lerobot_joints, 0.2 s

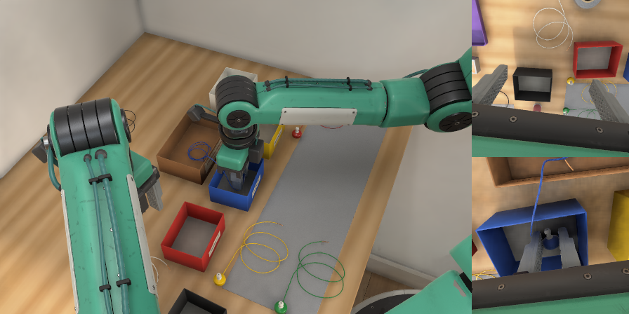R joints 24 -5 -38 75 11 -97 24, 544 24 798, 0 0 -100, 25 -97 0, 22. L joints 36 45 -41 105 57 -103 40, 547 301 971, 0 0 -100, 0 -100 0, 110. Torso joints 776. Camera 190 512 1573, 39 -52 -76, -83 -56 -4
{"right_j1.pos": 24.4, "right_j2.pos": -4.7, "right_j3.pos": -38.4, "right_j4.pos": 75.3, "right_j5.pos": 11.2, "right_j6.pos": -97.1, "right_j7.pos": 24.2, "right_grip.pos": 20, "left_j1.pos": 36.2, "left_j2.pos": 44.7, "left_j3.pos": -40.7, "left_j4.pos": 105.2, "left_j5.pos": 56.8, "left_j6.pos": -102.9, "left_j7.pos": 40.4, "left_grip.pos": 100, "t1.pos": 776.3}

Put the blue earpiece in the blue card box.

{"right_j1.pos": 24.5, "right_j2.pos": -4.8, "right_j3.pos": -38.4, "right_j4.pos": 75.2, "right_j5.pos": 11.2, "right_j6.pos": -97.1, "right_j7.pos": 24.2, "right_grip.pos": 29, "left_j1.pos": 36.2, "left_j2.pos": 44.7, "left_j3.pos": -40.7, "left_j4.pos": 105.1, "left_j5.pos": 56.8, "left_j6.pos": -102.9, "left_j7.pos": 40.3, "left_grip.pos": 100, "t1.pos": 776.3}
